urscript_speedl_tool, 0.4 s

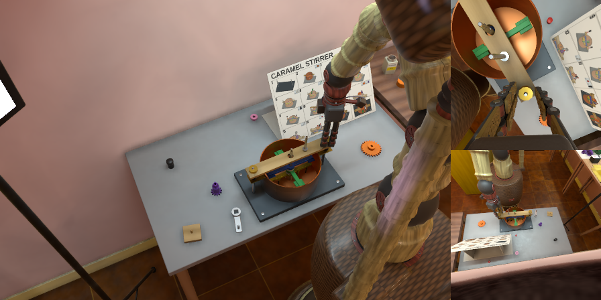R 263 1090 875, 0 100 -1, 5 1 100, 36. Camera 2067, -5 79 61, 100 7 0

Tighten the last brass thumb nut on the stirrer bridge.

speedl(in_tool([0.000, 0.000, 0.001, 0.00, 0.00, -1.25]), a=5)
rq_move(254)
